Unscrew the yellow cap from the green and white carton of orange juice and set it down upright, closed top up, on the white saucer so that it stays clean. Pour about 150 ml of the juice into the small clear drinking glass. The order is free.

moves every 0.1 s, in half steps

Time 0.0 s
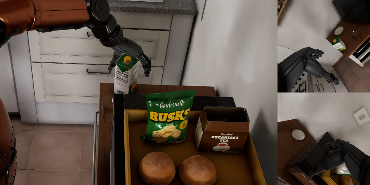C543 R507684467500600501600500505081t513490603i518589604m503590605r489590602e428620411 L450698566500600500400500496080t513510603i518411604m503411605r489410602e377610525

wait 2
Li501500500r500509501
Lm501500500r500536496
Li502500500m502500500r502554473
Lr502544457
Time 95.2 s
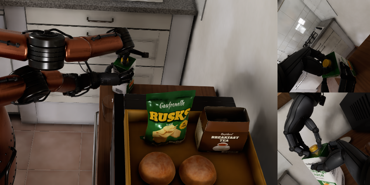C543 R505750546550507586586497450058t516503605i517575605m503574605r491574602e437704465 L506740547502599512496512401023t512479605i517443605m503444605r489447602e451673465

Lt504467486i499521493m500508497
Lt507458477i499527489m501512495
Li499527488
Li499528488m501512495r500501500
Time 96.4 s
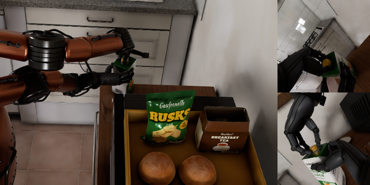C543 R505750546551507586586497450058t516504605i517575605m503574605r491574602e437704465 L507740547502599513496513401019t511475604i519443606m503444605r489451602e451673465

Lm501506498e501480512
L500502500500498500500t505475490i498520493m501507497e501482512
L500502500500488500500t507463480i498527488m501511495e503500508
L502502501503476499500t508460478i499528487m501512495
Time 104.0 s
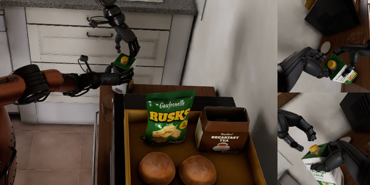C543 R505750546551507586586497450059t517503605i517574605m503573605r491573602e437704465 L506735548501600500418501558038t512486604i517435605m503435605r489435602e418656559

Lt500499500i500501500m500501500r500501500
Rt496549486m501486497r501494500 L500508496505500498500t500496500i500502500
L501516494510500494500t501489498i500506499m500503499
L501524494511500492500t500496500i500502500m500502500
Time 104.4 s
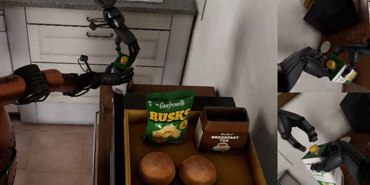C543 R505750546551507586586497450059t516503605i517574605m503574605r491573602e437704465 L506737547503600504418500558032t513482604i517438605m503436605r489436602e418655558

L500526496510500494500t500502500i500499500m500501500
L502522496506500496500
L501514498m500499500
L500508500
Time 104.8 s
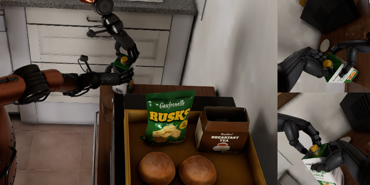C543 R505750546550507586586497450059t516503605i517574605m503574605r491573602e437704465 L506741547506599508418500558034t513484604i517437605m503437605r489436602e419656558

hold
hold
Lt500496500i500504500m500505500r500505500
L497500501
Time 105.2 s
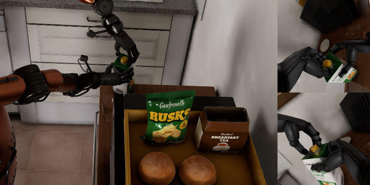C543 R505750546551507586586497450059t515503605i517574605m503574605r491574602e437704465 L506741547506599508418500558033t513483604i517437605m503438605r489437602e419656558

Rt499548486r500494500 L496500503i500504500m500505500
L497502501t500497500i500504500m500505500r500504500
L497502501t500497500i500504500m500504500r500504500
Li500504500r500504500
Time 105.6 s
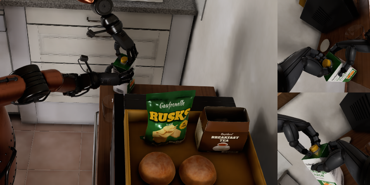C543 R505750546551507586586496450059t515503605i517574605m503574605r491574602e437704465 L505741547506599508418500558024t513480604i517442605m503443605r489443602e418656559

L496502503t500497500i500499500m500501500
Lt500494499i500504499m500502499r500505500
Lt502478493i500513496m501507497
Rt500548487 Lt504466484i499523492m501513495
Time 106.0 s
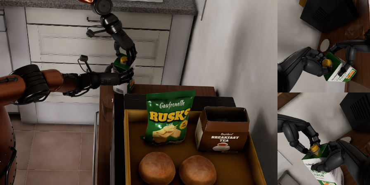C543 R505750546550507586586496450059t515503605i517574605m503574605r491574602e436704465 L505741547506599508418500558020t513476604i518443605m503443605r489448602e418656559

Lt500483495i500508499m500505500
Lt498490501i501508500m500509501
Li502509500
hold
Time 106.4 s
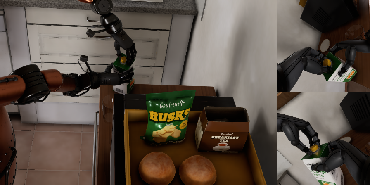C543 R505750546550507586586496450059t515503605i517574605m503574605r491574602e436704465 L505741547506599508418501558020t512477606i519443607m503445607r489449602e418656559

Lt499487498
Lt499487498i500507499
hold
hold
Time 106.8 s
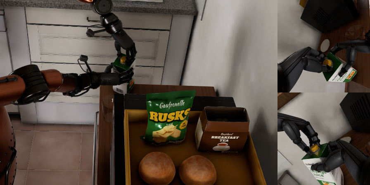C543 R505750546550507586586496450059t515503605i517574605m503574605r491574602e436704465 L505741547506599508418500558020t512477607i520444607m503445608r489449602e418656559

Rt501548486
hold
hold
Lt502473490
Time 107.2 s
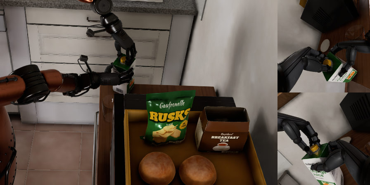C543 R505750546551507586586496450059t516503605i517574605m503574605r491574602e436704465 L505741547506599508418500558019t512477607i520444607m503445608r489449602e418656559

Li500508499
Lt502474490
Lt501477491i499511499m501511497
Rt498546488i500475497m500486498
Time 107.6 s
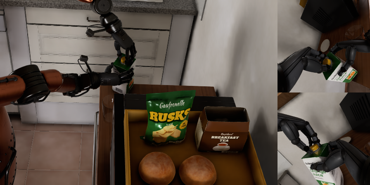C543 R505750546551507586586496450058t518503605i517575605m503574605r491573602e436704465 L505740547506599508418501558018t513473606i521442608m503442609r489449602e417656559

Rt498544489i500476497m500487498 Li499511498
Li499510498
Rt497543490i500477498
hold
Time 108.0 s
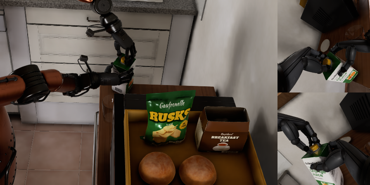C543 R505750546550507586586497450058t518503605i517575605m502574605r491573602e436704465 L505740548506599508418501558017t513473606i522443608m503442609r489449602e418656559

Rt497546488i500475497
Rt497548487i500474496m501486497
hold
Rt497549486i500473496 Lt500483495i498507499m501509498
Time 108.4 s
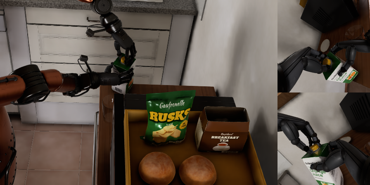C543 R505750546550507586586497450058t518503605i516575605m502574605r490573602e436704465 L505740548506599508418500558017t513473606i523443608m503442609r489449602e418655559

L500506500t500494499i499502500m500503500
L500502500t500501500i500499500m500499500r500499500
Rt496548486i501474496 L500492500t500503499i500497499m500497499r500496500
R500506496 L500482500t500505499i500495499m500495499r500494500
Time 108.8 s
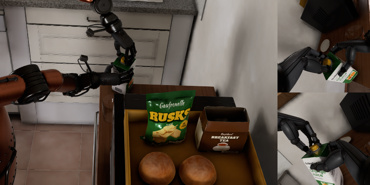C543 R505750546550507586586497450058t518503605i517574605m503574605r491573602e436704465 L505740548506599508418500558022t513475606i523441609m503440609r489448602e417655559

R499498497 L501468498t500514498i499486496m501489497r500484500
R499488497497500501500t496547487 L501464498t500512499i497485495m501491497r500489500
R500484496493500501500i500475497 L501476498t500507500i496491496m500498498
R503482495489502499500t500546488i500476497r501494499 Lt500501500i497502498r500499500
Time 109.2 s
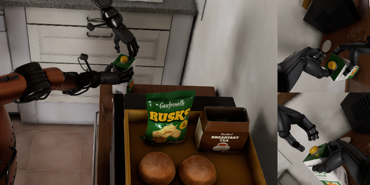C543 R505749546550509586586496450059t510503604i517574605m502575605r491576602e438701464 L505734548506600508418500558044t513487604i520429605m503431606r489435602e416652558

R502486496487500498500t506544490i500477498m501486498r501493500 Li498506501m500503500
R503492499487500500500t509543491i500478498r501493500 Lm500502500
R502498496487500500500
R502500496489500499500t508544490i500477497r500493500 Li500502500
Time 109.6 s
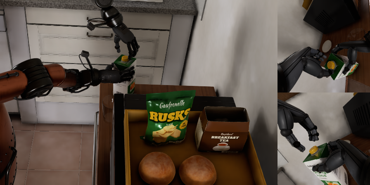C543 R506748546550518585586491450059t511503605i517574605m503575605r491576602e439697464 L505734548506600508418500558039t513486604i518434606m503435606r489435602e416651558

Rt507548486i500474496m500484497r500493500
R498500499t507549485
Rr500493500
hold
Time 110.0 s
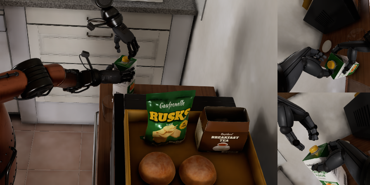C543 R506749545551520584586490450058t514504605i516575605m502575605r490575602e439698464 L505734548506600508418500558038t513486604i518435606m503435606r489435602e416651558

R498498499
hold
Rt504547487
Rt504546488i500474497m501485498
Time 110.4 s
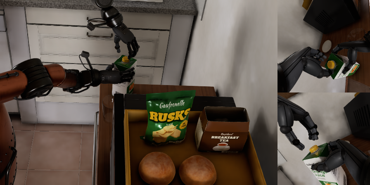C543 R506749545550520584586490451058t515504605i516575605m501575605r490575602e439698464 L505734548506600508418500558038t513486604i518435606m503435606r489435602e416651558

Rt504545488i500475497m501486498 L496498500
Rt504544489i501476497 L496496500
hold
Rt504543489i501477497
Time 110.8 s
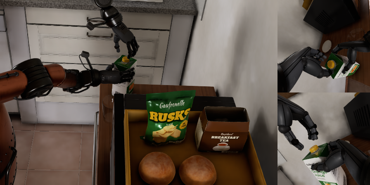C543 R506749545550520584586490451059t515504605i516575605m501575605r490574602e439698464 L505734548506600508418500558038t513486604i518435606m503435606r489435602e416651558

hold
hold
R498500499t503542490i501477498m502487498
R498504499
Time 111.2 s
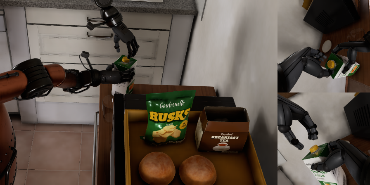C543 R506749545551520584586490450059t516504605i516575605m502575605r490574602e439698464 L505734548506600508418500558038t513486604i518435606m503435606r489435602e416651558

R498508499
R498512499
Rt501543489i500476497m501486498
Rt500547487i500473497m500485498
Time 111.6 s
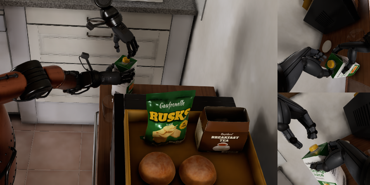C543 R506750545551519584586489450059t519504605i517575605m503575605r491574602e438700464 L504734547506599508418500558038t513486604i518435606m503435606r489435602e416651558

Rt499548486i500472496r500494500
hold
Lt500499500i500501500m500501500r500501500
L500500500500494500500t500495499i500503499m500502499
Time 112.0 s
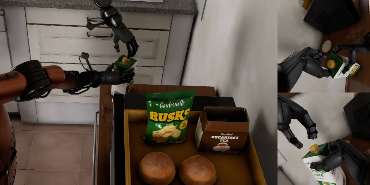C543 R506750545551519584586489450058t519504605i516575605m502574605r490574602e438699464 L504734548506599508418500558038t513486604i518436606m503435606r489435602e416651558

L502500501498486499500t500499500i500501500m500501500
L504500502496476500500
Rt497548486r500494499 L504502500495468502500
L505502498496466500500
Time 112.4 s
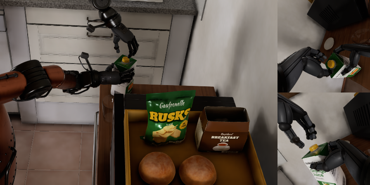C543 R506750545551519584586489450058t519504605i516575605m502574605r490573602e438699464 L505734548504600507410501543036t513485604i518437605m503436606r489436602e417648555

L503502499496464500500
L502502501496464500500
L504502500496464500500
L504502500496466500500
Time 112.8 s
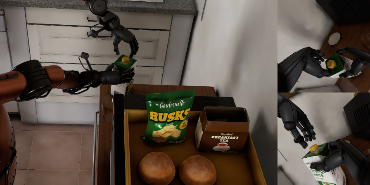C543 R506750545551519584586490450058t519504605i516575605m502574605r490573602e438699464 L505734548503600504402502517036t513485604i518437605m503436606r489436602e420641548

Rt496548486m502485498r501493500 L504502500494466499500
L504502502493466501500
L504502502495464502500
L504502500496464500500
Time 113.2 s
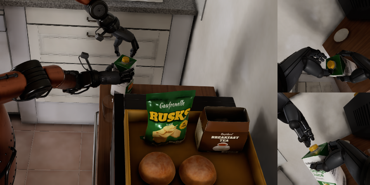C543 R506750545551519584586490451058t519504605i517575605m503574605r491573602e438699464 L506735548502600500400502491036t513485604i518437605m503436606r489436602e425637539

Rt495548486 L505502498496466500500
L503502499497474501500
L502502501499482502500
R500508500497500501500 L501502503499490502500
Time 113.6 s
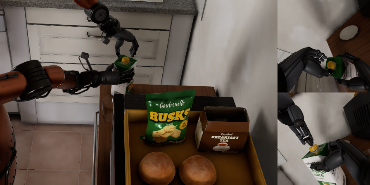C543 R506750545551519584586490450058t518504605i517575605m503574605r491573602e438699464 L507735548503600498404502471036t513485604i518437605m503436606r489436602e430634529

hold
L500500500
hold
Rt495548486r500494500 L500502500
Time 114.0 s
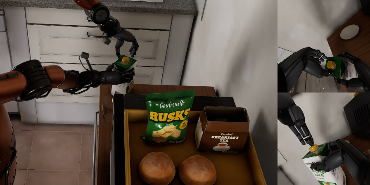C543 R506750545551519584586489450058t517504605i517575605m503574605r491574602e438699464 L507735548502600498405502469036t513485604i518437605m503436606r489436602e430634528

L499508502
L499514502
L499520502
L501522503499500497500
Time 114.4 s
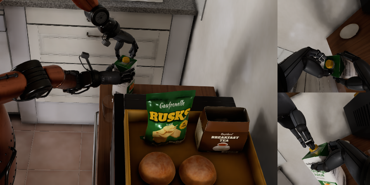C543 R506750545551519584586489450058t516504605i517575605m503575605r491574602e438699464 L506738548502600498405502469036t513485604i518437605m503436606r489436602e431635529

R497510501 L499518502
L499512502500500500500
hold
hold
